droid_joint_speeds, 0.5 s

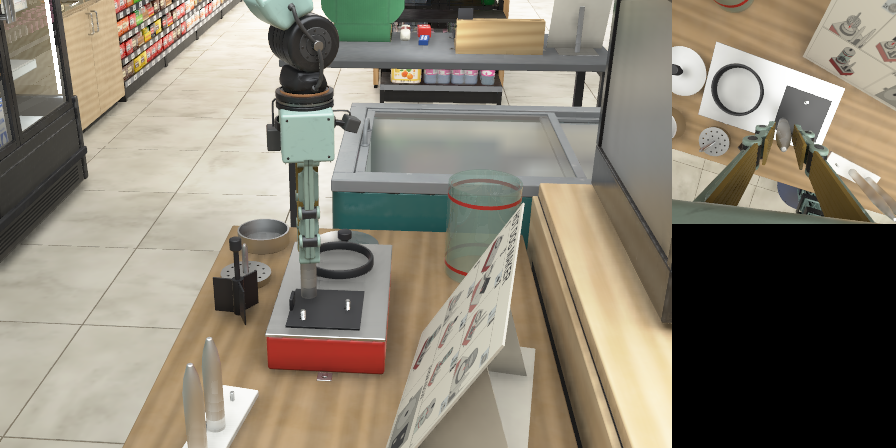R joints 59 38 110 0 32 -159, 403 -616 174, 0 0 -100, -98 -18 0, 35. Torso joints 151. Camera -834 -767 774, 91 8 -41, 8 -100 -1

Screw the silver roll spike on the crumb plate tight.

[0.00, 0.00, 0.00, 0.00, 0.00, 0.03, 1.00, 0.000]
